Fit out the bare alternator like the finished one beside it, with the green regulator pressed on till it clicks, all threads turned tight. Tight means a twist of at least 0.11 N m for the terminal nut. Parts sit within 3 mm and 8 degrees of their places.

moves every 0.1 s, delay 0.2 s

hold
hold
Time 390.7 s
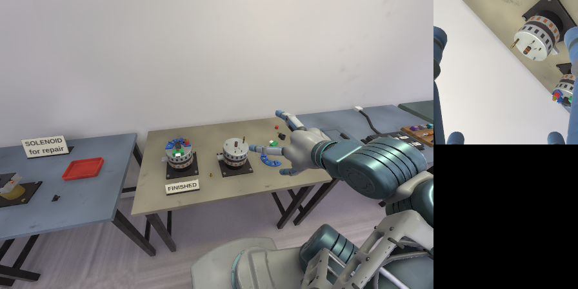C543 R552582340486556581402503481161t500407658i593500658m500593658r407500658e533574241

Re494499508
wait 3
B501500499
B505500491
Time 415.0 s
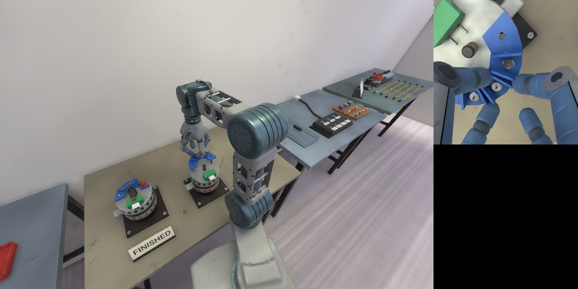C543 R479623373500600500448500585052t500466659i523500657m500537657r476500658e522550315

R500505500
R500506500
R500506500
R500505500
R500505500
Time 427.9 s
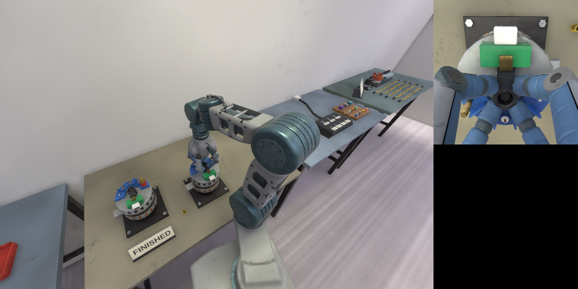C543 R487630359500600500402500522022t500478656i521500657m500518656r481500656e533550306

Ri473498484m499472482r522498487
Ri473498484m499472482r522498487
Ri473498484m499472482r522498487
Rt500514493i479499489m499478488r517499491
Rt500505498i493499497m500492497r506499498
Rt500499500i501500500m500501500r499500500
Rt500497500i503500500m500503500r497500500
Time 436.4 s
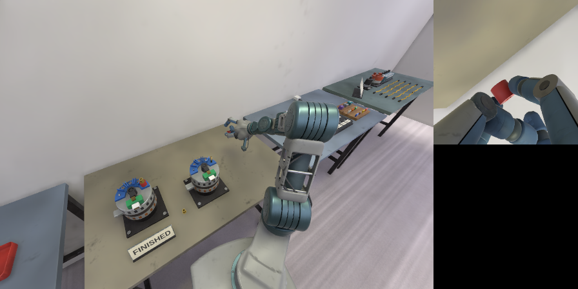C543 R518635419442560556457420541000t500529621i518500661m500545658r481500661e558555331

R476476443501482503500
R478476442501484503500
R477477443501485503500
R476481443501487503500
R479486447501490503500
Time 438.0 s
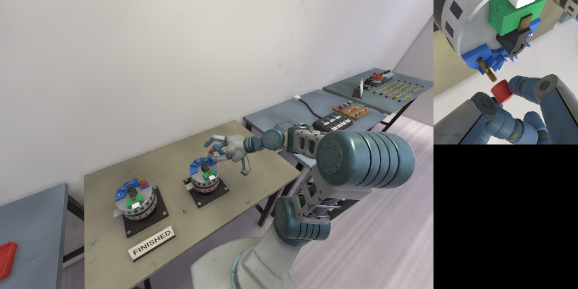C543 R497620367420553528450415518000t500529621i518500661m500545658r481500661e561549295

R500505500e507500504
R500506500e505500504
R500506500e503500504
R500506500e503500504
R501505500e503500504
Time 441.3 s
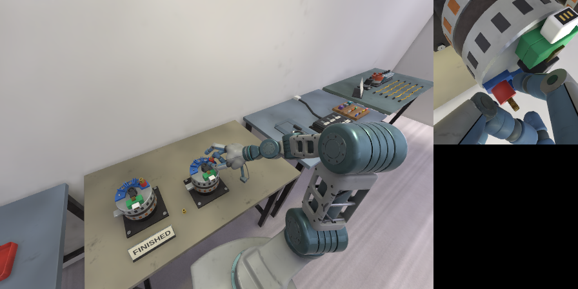C543 R497631367420553528450415518000t500529621i525500660m500545658r475500660e567551303

Ri499500498r501500498
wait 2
R504490494t500486516m500483500
R505479487500499498500t500448537m500478500
R496475475502497488500m500482499
R483477466504494477500
R473483465504491471500e515505464
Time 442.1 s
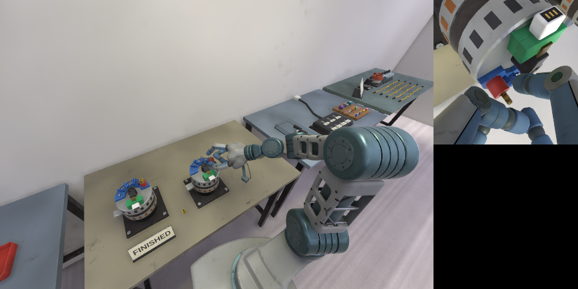C543 R499627365421554528449416517004t500510641i524500657m500533658r476500658e567550297

R471490469502490470500
R470495473500488470500t500499500
R469497474499487470500
R468501473497485471500
R468505473496483472500
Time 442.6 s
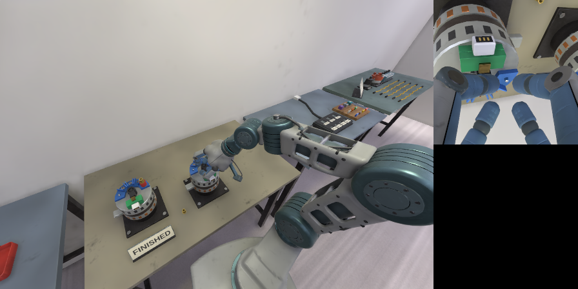C543 R487621348450584521414449502028t500477658i524500657m500524657r476500658e571551287

R467512473494480473500
R467521473493478476500
R470536476495475483500
R476549479497474491500
R486556486499476497500
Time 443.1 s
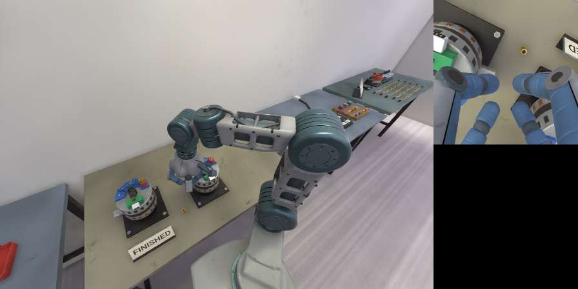C543 R472625333492600504404494473029t500477658i524500657m500524657r476500658e545549308

R493556493499480500500
R498546498500487501500
R500533500500493501500
R501518501
R501506501500499501500
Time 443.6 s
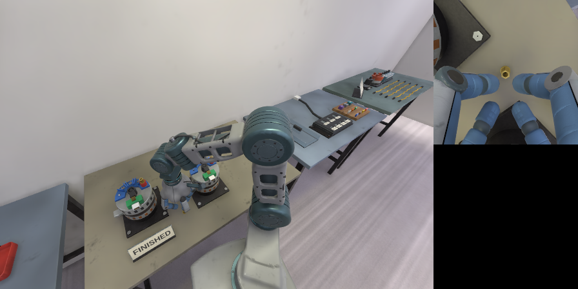C543 R465652327501600500420501440029t500477658i524500657m500524657r476500658e526552313

hold
hold
R500511500500501501500
R500523500
R500527500
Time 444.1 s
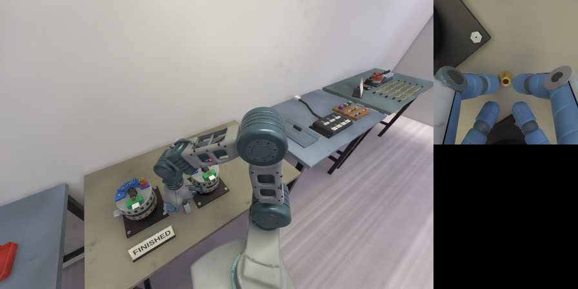C543 R465656327500600500422500437029t500477658i524500657m500524657r476500658e525552313

R500524500
R500514500
hold
R500500500
hold
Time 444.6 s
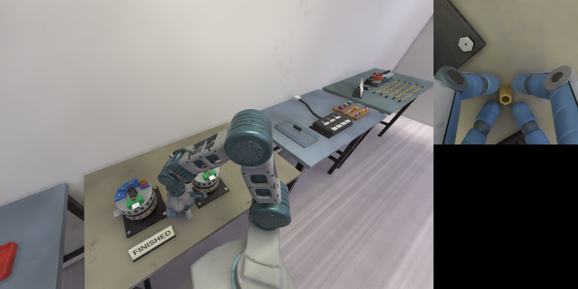C543 R465667327500600500422500438029t500477658i524500657m500524657r476500658e518554315

Rt500505500i495500500m500495500r505500500
hold
Rt500505500i495500500m500495500r505500500
Rt500505500i495500500m500495500r505500500
Rt500505500i495500500m500495500r505500500
Rt500505500i495500500m500495500r505500500
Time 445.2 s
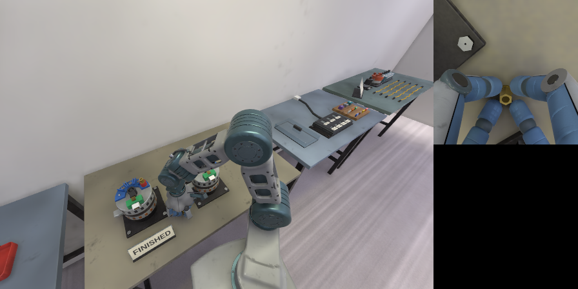C543 R465667327500600500422500438019t500481658i520500657m500519657r481500658e518554315

Rt500506500i495500500m500495500r505500500
Rt500503498i496500498m500496498r504500498
Rt500507495i489500493m500489493r511500493
Rt500511493i482500489m500481489r518500489
R500498500t500512493i481500489m500480489r519500489
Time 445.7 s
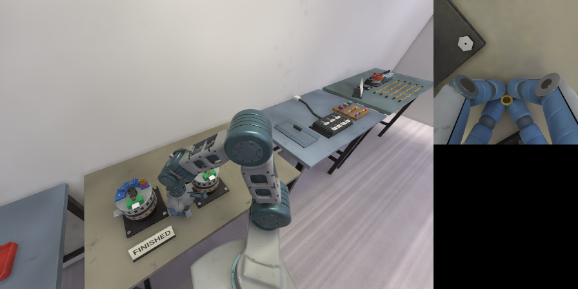C543 R465667327499600500422500438010t500487659i515500658m500516658r485500658e518554315

R500488500m500481489
R500476500
R500461500500499500500
R500450501500497500500
R503443504500495500500
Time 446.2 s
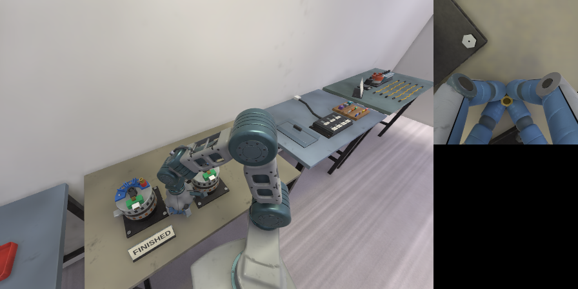C543 R465662327499600500422500438008t500488657i514500657m500515657r486500657e522553314

R507441510500494499500
R514444519500493499500
R520450528500492499500
R527460537500492499500
R531471544500492499500
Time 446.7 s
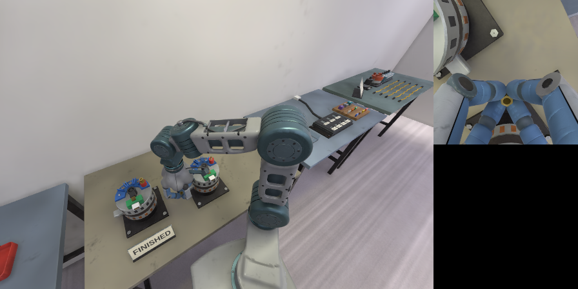C543 R468634331499600500427500431008t500488657i514500657m500515657r486500657e536550311

R534480548500492499500
R535486550500493499500
R534491548500494500500
R532497544500495500500
R524505533
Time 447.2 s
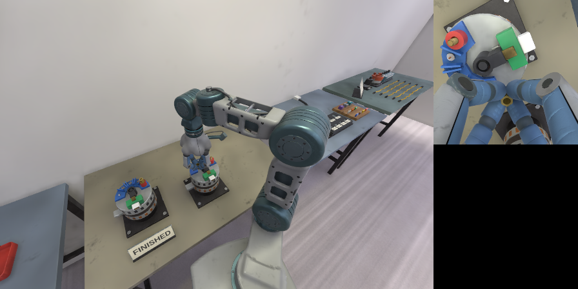C543 R484619353500600500438500422008t500488657i514500657m500515657r486500657e542550311

R514511520501499499500
R506509509
hold
hold
hold
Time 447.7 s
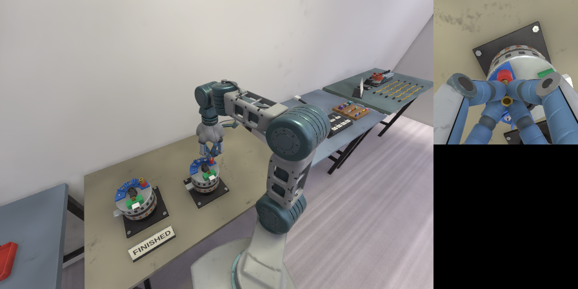C543 R495621368500600499442500419008t500488657i514500657m500515657r486500657e543550315

hold
hold
R500502500
R500504501
R500505501i482501489m500480488r519501489
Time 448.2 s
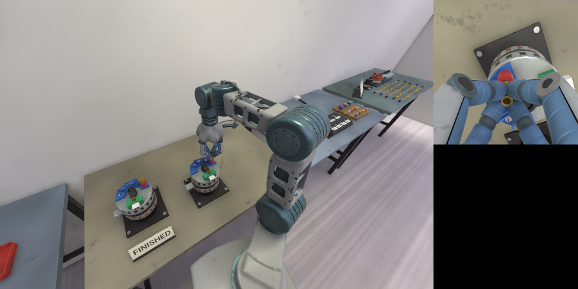C543 R495621368500600500442500419008t500488657i514500657m500515657r486500657e543550314

R500505501
R500505500
R500505500t500510495i482501490r519501489
R500505500
R500505500e503502502
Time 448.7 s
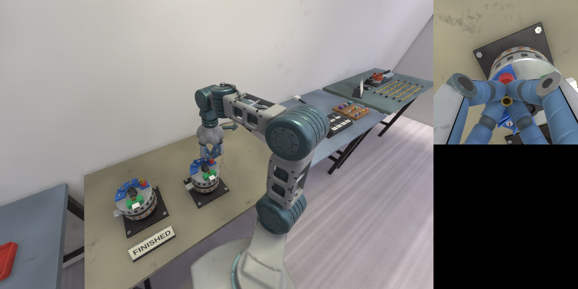C543 R495624369500600500442500419008t500488657i514500657m500514657r486500657e542550315

R500505500i482501489r519501489
R501505500i482501489r519501489
Ri482501490r519501489
R500500500i482501490r518501490
Ri482501490r519501489
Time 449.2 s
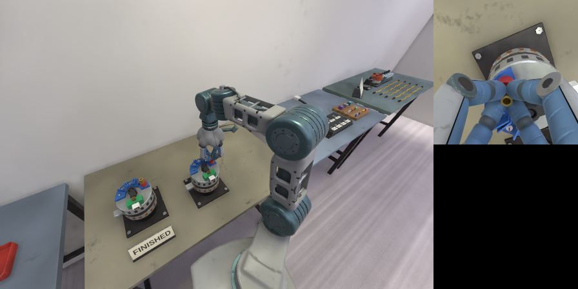C543 R495626369500600500442500419008t500487657i514500657m500514657r487500657e543551316

Ri482501490r519501489
Ri482501489r519501489
Ri482501489r519501489
Ri482501490r519501489
R500500500500502500500t500512493i480501488m500479487r521501487
R500500500500512500500t500513493i478501487m500477486r522501486
R500501500500526500500i478501487r523501486
R500501500500542500500i478501487m500476485r523501486
R500501500500554500500i478501487r523501486
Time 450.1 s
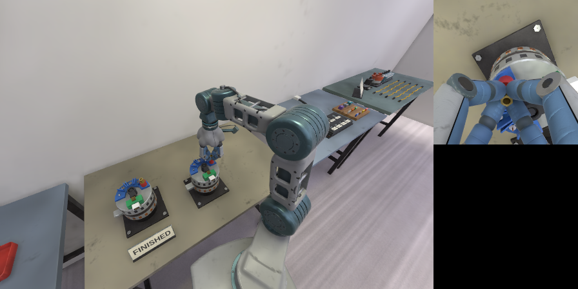C543 R495626368500600500432500426008t500488657i514500657m500514657r487500657e543551316

R500501500500559500500i478501487m500477485r522501486
R500501500500561500500i478501487r522501486
R500501500500561500500i478501487r523501486
R500501500500561500500i478501487r522501486
R500500500500561500500i478501487r522501486
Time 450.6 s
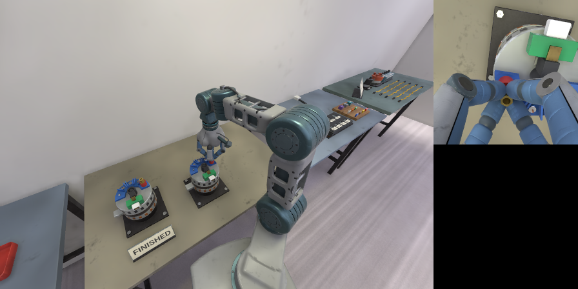C543 R495626368500600500404500528008t500488657i514500657m500514657r487500657e542550315

R500501500500561500500i478501487r522501486
R500501500500561500500i478501487r522501486e501500500
R500500500500561501500i478502487r522501486
R500501500500561501500i478502487r522502486
R500501500500561500500i478502487r522502486
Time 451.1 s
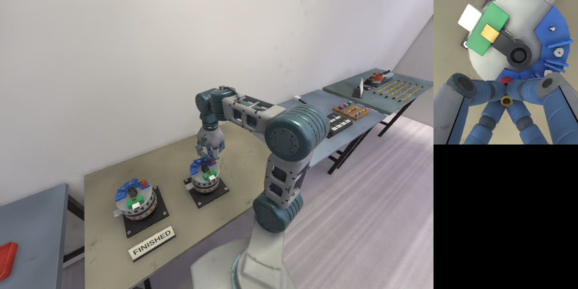C543 R495626368500600500472500596008t500488657i514500657m500514656r487500657e542550314

R500501500500561500500i478502487r522502486
R500501500500562500500i478502487r522502486
R500501500500561500500i478502487r522502486
R500501500500561500500i478502487r522502487
R500501500500561501500i478502487r522502486
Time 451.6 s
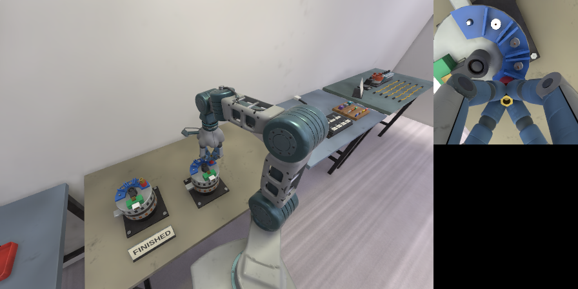C543 R495626368500600500574500567008t500488657i514500657m500514656r487500657e541550313

R500501500500559501500i478502487r522502486e499500500
R500501500500549500500i478502487r522502486
R500500500500539500500i478502487r522502486
R500500500500533500500i478502487r522502486
R500501500499529500500i478502487r522502486
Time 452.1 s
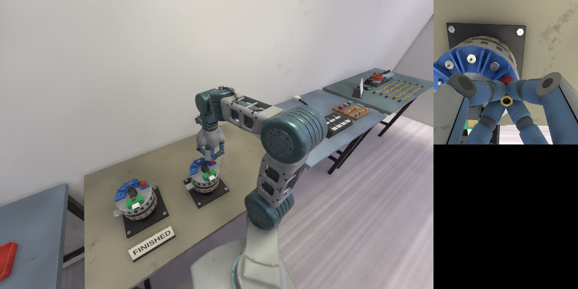C543 R495626368500600500595500468008t500488657i514500657m500514656r487500657e539549312

R500501500500518500500i478502487r522502486
R500500500500507500500i478502487r522502486
Ri478502487r522502486
Ri478502486r522502486
Rt500510495i483501490m500482490r517501490
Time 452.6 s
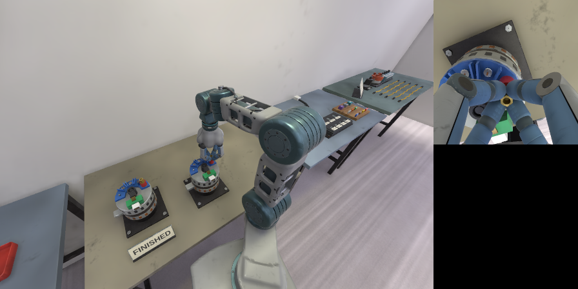C543 R495626368500600500582500443008t500488657i514500657m500514656r487500657e538549311

Rt500503498i494500497m500494497r506500497
Rt500499500i501500500m500501500r499500500
Rt500497500i503500500m500503500r497500500
Rt500496500i504500500m500504500r496500500
hold
Rt500497500m500501500
Rr498500500
R500500500500498500500t500498500m500501500
R501499500500487500500i501500500
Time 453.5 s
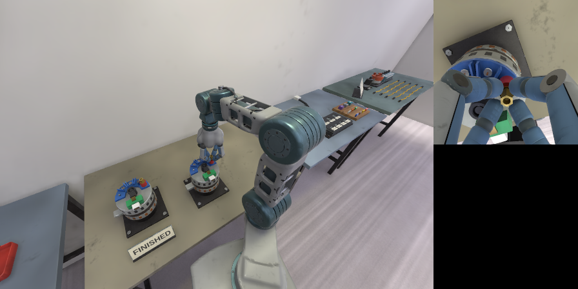C543 R495626368500600500582500443018t500482657i519500657m500519657r482500657e538549312

R501498500500474500500
R501498500500458500500
R500500500500446500500
R500500500500441500500
R500500500500439500500
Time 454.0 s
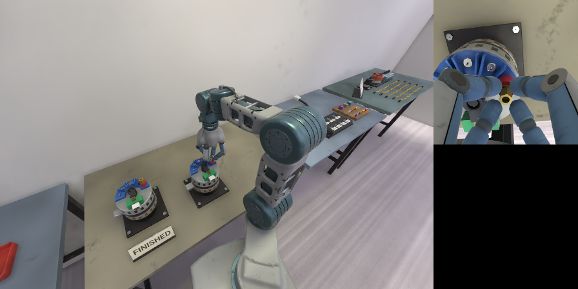C543 R495626368500600500597500476020t500480657i520500657m500520657r481500657e539549312

R500500500500439500500
R500500500500439500500
R500500500500439500500
R500500500500439500500
R500500501500439500500
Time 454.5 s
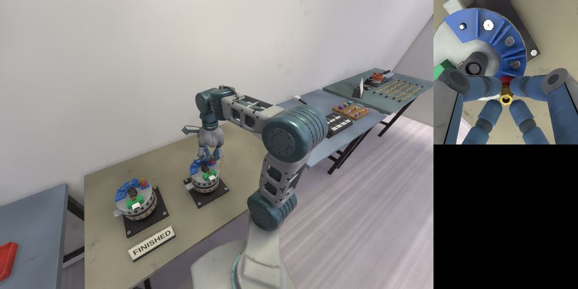C543 R495626368500600500565500576021t500480657i520500657m500520657r480500657e540550313

R500500500500439500500
R500500500500439500500
R500500500500439500500
R500500500500439500500e504502504
R500500500500439500500
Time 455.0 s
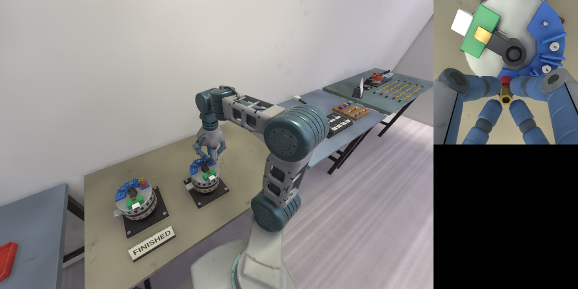C543 R495626368500600500461500592021t500480657i520500657m500520657r480500657e541550314

R501500500500439500500
R499500500500439500500
R499500500500439500500
R500500500500439500500
R500500500500439500500
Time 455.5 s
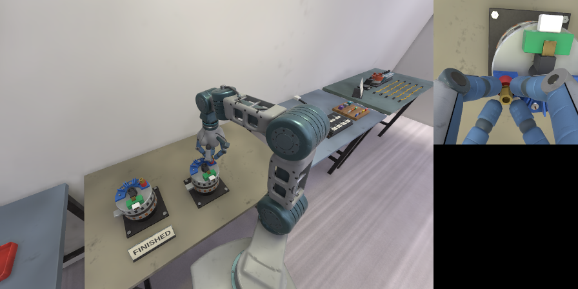C543 R495626368500600500400500506021t500480657i520500657m500520657r480500657e543551315

R500500500501439500500
R501500500501439500500
R500500499500440500500
R500500500500442500500
R500500500500445500500
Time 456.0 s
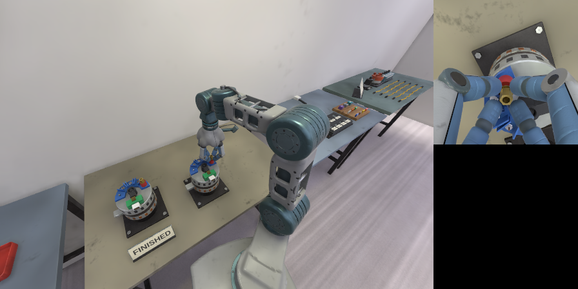C543 R495626368500600500451500413021t500480657i520500657m500520657r480500657e543551315

R500499500500454500500
R500499500500466500500
R500500500501481500500
hold
R500500500500499500500
